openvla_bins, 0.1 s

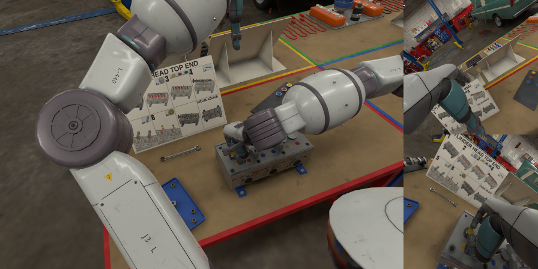R 113 66 794, 9 68 73, -32 -67 66, 7, tips 24 38 133, 26 76 135, 9 55 81. L 72 -298 691, 9 67 73, 32 68 -66, 119, tips 22 14 152, 30 -130 154, 6 -130 154. Base. Camera 752, -9 -67 -73

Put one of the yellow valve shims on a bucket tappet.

128 129 129 128 128 128 0 128 128 128 128 128 128 128 128 128 128 128 128 128 128 128 255 128 128 128 128 128 128 128 128 128 128 128 128
